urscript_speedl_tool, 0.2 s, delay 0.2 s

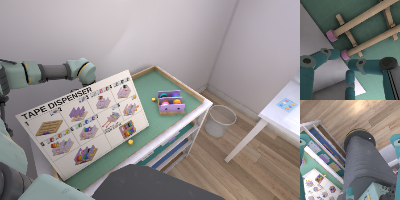R 422 149 82, 0 100 0, -47 0 -88, 142, tips 0 -82 147, 71 41 147, -71 41 147. L -270 567 494, 0 100 0, -62 0 78, 26, tips 0 5 134, 25 -14 147, -25 -14 147. Base. Head 22 46. Camera 634, 0 72 70, 100 0 0

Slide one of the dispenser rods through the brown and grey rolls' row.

speedl(in_tool([0.000, 0.000, 0.000, 0.00, 0.00, 0.00]), a=5) # right
rq_move(0) # right
set_thumb([0.000, 0.000, 0.000]) # right
set_index([0.000, 0.000, 0.000]) # right
set_middle([0.000, 0.000, 0.000]) # right
speedl(in_tool([0.004, 0.003, 0.057, 0.00, 0.00, 0.00]), a=5) # left
rq_move(188) # left
set_thumb([0.000, -0.072, -0.065]) # left
set_index([0.000, 0.000, 0.000]) # left
set_middle([0.000, 0.000, 0.000]) # left
set_base([0.000, 0.000, 0.00])
set_head([0.00, 0.00])
